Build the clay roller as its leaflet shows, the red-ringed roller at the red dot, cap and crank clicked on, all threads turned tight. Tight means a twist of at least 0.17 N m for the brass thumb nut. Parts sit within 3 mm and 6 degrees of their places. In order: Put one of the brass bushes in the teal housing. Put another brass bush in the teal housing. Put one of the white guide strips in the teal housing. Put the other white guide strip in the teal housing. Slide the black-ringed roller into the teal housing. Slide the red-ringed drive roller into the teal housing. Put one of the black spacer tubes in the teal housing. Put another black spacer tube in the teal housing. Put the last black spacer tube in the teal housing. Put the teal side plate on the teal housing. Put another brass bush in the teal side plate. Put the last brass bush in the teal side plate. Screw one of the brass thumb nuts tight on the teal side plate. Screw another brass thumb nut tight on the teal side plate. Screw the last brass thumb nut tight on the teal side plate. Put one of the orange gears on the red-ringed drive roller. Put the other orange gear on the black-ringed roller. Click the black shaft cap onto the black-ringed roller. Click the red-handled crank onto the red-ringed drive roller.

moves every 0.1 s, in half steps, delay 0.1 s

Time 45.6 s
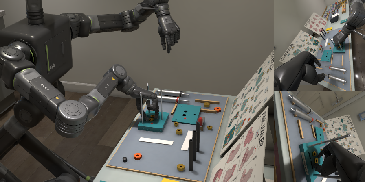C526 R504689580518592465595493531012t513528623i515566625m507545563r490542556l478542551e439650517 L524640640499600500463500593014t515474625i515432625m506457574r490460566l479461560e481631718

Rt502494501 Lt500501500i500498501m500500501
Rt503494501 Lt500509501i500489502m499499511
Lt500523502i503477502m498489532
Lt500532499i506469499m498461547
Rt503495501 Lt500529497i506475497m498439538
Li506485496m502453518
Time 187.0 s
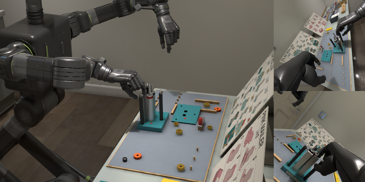C526 R494663580549586487586450489011t515528624i515565625m507543574r490540566l479540559e444609514 L523639640500600500464500593024t515481624i515426626m506457574r490460566l479461560e477613725

R499488521
R500492536
R501498545e533502545
R501502540
R501504528
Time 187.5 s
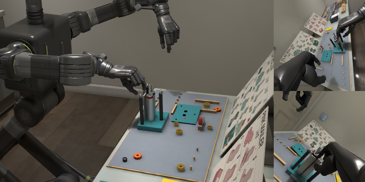C526 R494661587549586487586450489011t515528624i515565625m507543574r490540566l479540559e448609520 L523639640500600500464500593024t515481624i515426626m506457574r490460566l479461560e477613725

hold
R497500503500498500500
hold
hold
hold
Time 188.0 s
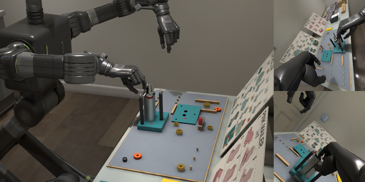C526 R494662590549586487586450490011t515528624i515565625m507543574r490540566l479540559e450609523 L523639640500600500464500593024t515481624i515426626m506457574r490460566l479461560e477613725

R498500499
R498504499
R498506499500502500500
R498504499
hold
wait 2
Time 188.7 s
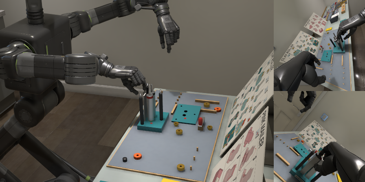C526 R494663590548586487586450489011t515528624i515565625m507543574r490540566l479540559e451610524 L523639640500600500464500593024t515481624i515426626m506457574r490460566l479461560e477613725

hold
R498500499
hold
hold
R496500499
R494498500
hold
R494498500i500499501
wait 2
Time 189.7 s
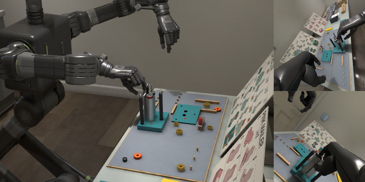C526 R494663590548586487586450489011t515528624i515566625m507543574r490540566l479540559e451610524 L523639640500600500464500593024t515481624i515426626m506457574r490460566l479461560e477613725

R501500498
R503500497
R506500496i500499499
R508498496
R508498494i500498499
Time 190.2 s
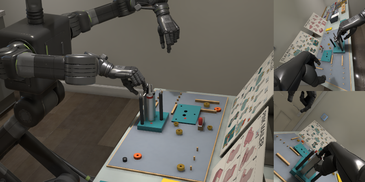C526 R494663590549586487586450489011t515528624i515566626m507543574r490540566l479540559e451610524 L523639640500600500464500593024t515481624i515426626m506457574r490460566l479461560e477613725

R506498496
R503498497
R503498499
R501498498
hold
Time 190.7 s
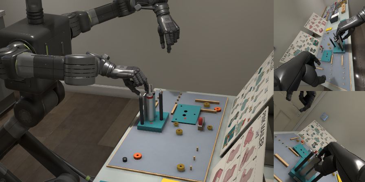C526 R496663590548586487586450489011t515528624i515565625m507543574r490540566l479540559e450610523 L523639640500600500464500593024t515481624i515426626m506457574r490460566l479461560e477613725

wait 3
Ri499500500
R499496497
R499494497
R499492497
R498490499
R498486499i500501500
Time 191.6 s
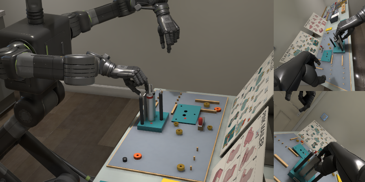C526 R496663589548586487586450489011t515528624i515565625m507543574r490540566l479540559e450610523 L523639640500600500464500593024t515481624i515426626m506457574r490460566l479461560e477613725

R496478499
R496470499
R496462499
R498460499
R498464499e494474498
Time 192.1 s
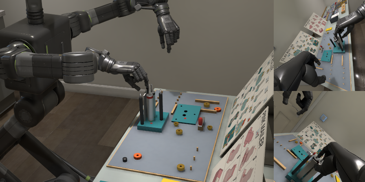C526 R496658589548586487586450489011t515528624i515566625m507543574r490540566l479540559e449607522 L523639640500600500464500593024t515481624i515426626m506457574r490460566l479461560e477613725

R498470499
R496482499
hold
hold
hold
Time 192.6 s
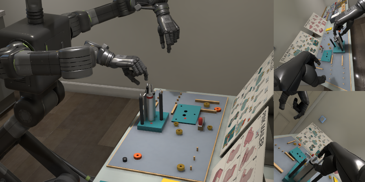C526 R496652589548587487586450489011t515528624i515566625m507543574r490540566l479540559e448603522 L523639640500600500464500593024t515481624i515426626m506457574r490460566l479461560e477613725

hold
R498498499
hold
R499496497 L499498497t500502500i500498500
R496492486501496503500 L501504492499496502500t500508500i500492500
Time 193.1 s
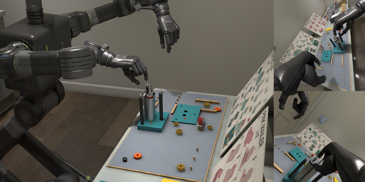C526 R496652589548586487586450489011t515528624i515566625m507543574r490540566l479540559e448604522 L523639640500600500464500593024t515481624i515426626m506457574r490460566l479461560e477613725

R493486470502490507500 L504514482498492506500t500513500i500487500
R489478441502482513500 L510530470495482513500t500517500i500484500
R485472416502476518500e393476393 L515542457493476519500t500518500i500483500
R482470399503470522500e360478384 L520552450490470522500t500518499i500483498
R481474396505468523500e351484398 L521554446487470519500
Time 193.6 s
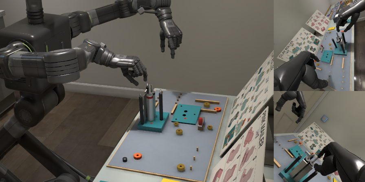C526 R495649580543590491590457497011t515528624i515566625m507543574r490540566l479540559e437601508 L526645635492600497455500589051t515499625i515407626m506457574r490460566l479461560e479614722

R479478395502466524500 L522558448486468521500
R481478396502466524500 L522556448485468520500
R481480396500466525500 L522556448485468520500
R483478397498468525500 L520558448483468518500
R483478397496468524500 L522558448481468517500
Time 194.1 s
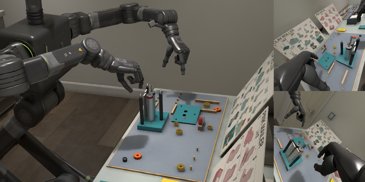C526 R491645556525597502595475521011t515528624i515566625m507543574r490540566l479540559e405599489 L531658622478596482434499575069t515511624i515396624m506457574r490460566l479461560e484620715

R482480399496466524500 L520558448480468514500e514526473
R482482400494466523500 L520558450480468514500
R483482409495468521500 L518556449480468514500
R484486429494476517500 L520558450478468514500
R489490454495482513500 L520558450476468513500
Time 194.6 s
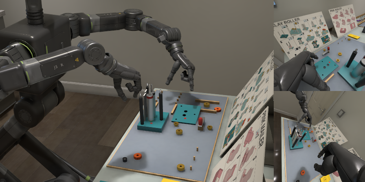C526 R487640532506600502589494545011t515528624i515566625m507543574r490540566l479540559e393602485 L536672609473588461417499556069t515511624i515396624m506457574r490460566l479461560e488627709

R493494478 L519556452478470509500
L516552455480472510500
L512540466483478507500
L506526477488484504500
L503512491
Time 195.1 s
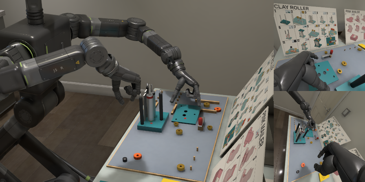C526 R485639525500600501585500552011t515528624i515566625m507543574r490540566l479540559e393602485 L540685597477578441406499535069t515511624i515396624m506457574r490460566l479461560e489637701

hold
L499498502
hold
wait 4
L499498502
R501498504 L501498504
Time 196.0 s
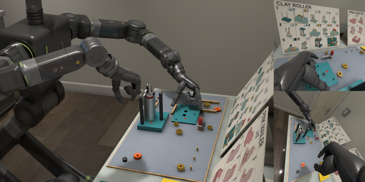C526 R485639525500600500585500552011t515528624i515566625m507543574r490540566l479540559e393602485 L541686595479576439405499532069t515511624i515396624m506457574r490460566l479461560e489639700

hold
hold
hold
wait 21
L497508501
L497518501498500499500
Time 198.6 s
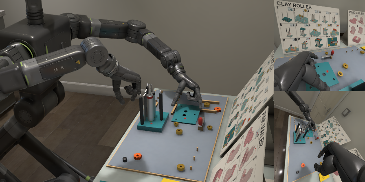C526 R486639526500600500585500552011t515528624i515566625m507543574r490540566l479540559e394602486 L541686595479576439405499532069t515511624i515396624m506457574r490460566l479461560e489639701

L497526503e499508497
L499526504e499506497
L499522502
L497518501
L497510501
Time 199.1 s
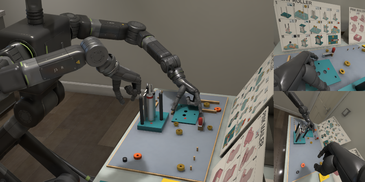C526 R486639526500600500585500552011t515528624i515566625m507543574r490540566l479540559e394602486 L541692596479576438405500532069t515511624i515396624m506457574r490460566l479461560e489640700

hold
hold
hold
Lt500493501i500510502
hold
Lt500494501
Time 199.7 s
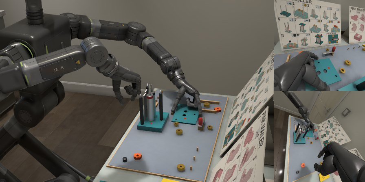C526 R486639526500600500585500552011t515528624i515566625m507543574r490540566l479540559e394602486 L541693596479576438405500532067t515509624i515398624m506457574r490460566l479461560e489641700

Li500504501
Lt499491502i500509502m500500498r500500498l500500498
Lt499490502i500510502m500500497r500500497l500500497
Lt499489501i500511501m500500497
Lt499492500i500508500m500500497r500500497l501500497
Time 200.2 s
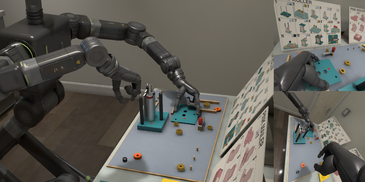C526 R486639526500600500585500552011t515528624i515566625m507543574r490540566l479540559e394602486 L541693596479576438405500532052t517500626i516409627m506457572r490460564l479461558e489641700

Lt499493500i500508500m500500497r500500497
Lt499492501i500509501m500500497l501499498
Lt499490501i500510501m500500497r500500497l500499498
Lt499489501i500512500m500500497
Lt499488501i500513500m500500497r500499497l500499498
Lt499487501m500500497l500499498
L497500501m500499498
L497496501m500499498r500499498l500499498
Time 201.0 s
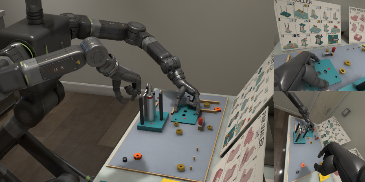C526 R486639526500600500585500552011t515528624i515566625m507543574r490540566l479540559e394602486 L541693596479576438405500532050t517499626i516410626m506457565r490460559l479460553e489641700

L497490501
L499482502
L500468500m500499499r499499499
L496452499
L490430499
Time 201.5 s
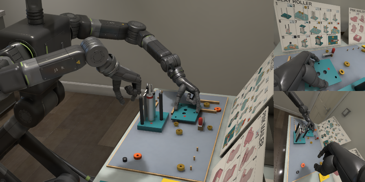C526 R486639526500600500585500552011t515528624i515566625m507543574r490540566l479540559e394602486 L541690596479576438405500532051t515499626i516410626m506455563r490458556l478458551e489640700

L485410499498498499500
L480392495e504454514
L477384494497500501500e504450512
L473378493497500501500e505448510
L467380491497500501500e504454508
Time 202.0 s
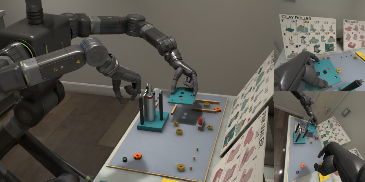C526 R486639526500600500585500552011t515528624i515566625m507543574r490540566l479540559e394602486 L538667594480575437405500531051t515499626i516410626m506455562r490458556l478458551e489632703

L454392486496500501500e502458505
L436408482495500502500
L413432476492498504500
L400452470490498503500
L397476468490498503500
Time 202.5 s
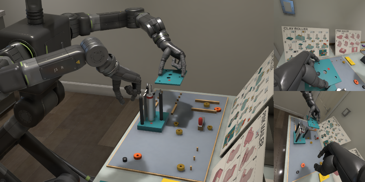C526 R486639526500600500585500552011t515528624i515566625m507543574r490540566l479540559e394602486 L524646590479572434405500530051t515499626i516410626m506455562r490458556l478458551e490623705

L406496472490500503500
L433508481
L458512487
L482506496
hold
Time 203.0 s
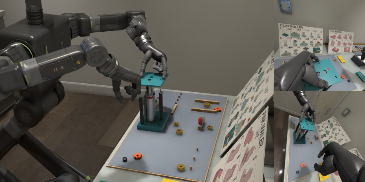C526 R486639526500600500585500552011t515528624i515566625m507543574r490540566l479540559e394602486 L507646584479568430404500529051t515499626i516410626m506455562r490458556l478458551e490626703

hold
hold
hold
hold
hold
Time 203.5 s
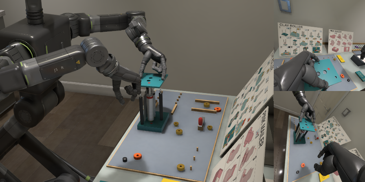C526 R486639526500600500585500552011t515528624i515566625m507543574r490540566l479540559e394602486 L507646584478568430404500530051t515499626i516410626m506455562r490458556l478458551e490626703

L499500502500498500500
L499506502502498501500
L499514502506498502500e503496492
L499522502506500500500e502498494
L499528502e501506498
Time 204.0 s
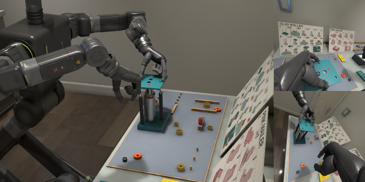C526 R486639526500600500585500552011t515528624i515566625m507543574r490540566l479540559e394602486 L507648584479570432404499529051t515499626i516410626m506455562r490458556l478458551e491626702

L499534502e498516499
L499526502
L499516504
L499510504
L499506504
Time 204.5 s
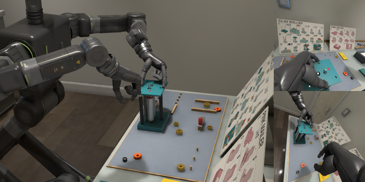C526 R486639526500600500585500552011t515528624i515566625m507543574r490540566l479540559e394602486 L507655584479571432404499529051t515499626i516410626m506455562r490458556l478458551e490628702

L499502502
hold
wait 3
L499500502
L499504502
L497508501
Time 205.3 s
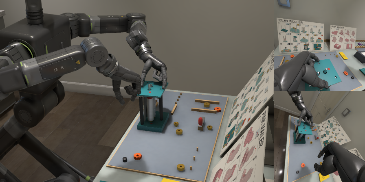C526 R486639526500600500585500552011t515528624i515566625m507543574r490540566l479540559e394602486 L507656584479571432404499529051t515499626i516410626m506455562r490458556l478458551e490629702

L497512501502498501500
L497512503
L499508504
L499502502
L499498502
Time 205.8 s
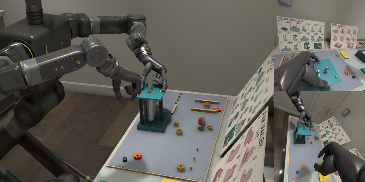C526 R486639526500600500585500552011t515528624i515566625m507543574r490540566l479540559e394602486 L507659584479571433404498528051t515499626i516410626m506455562r490458556l478458551e490631702

hold
hold
Lt500490501i500511501m500500501r500499501l500500501
Lt500499501i500500501m500501505r500501504l501501503
Lt500510498i499489498m500502510r500502508l501502507
L497496501t501514497i500484497m500501508r500501505l500502505
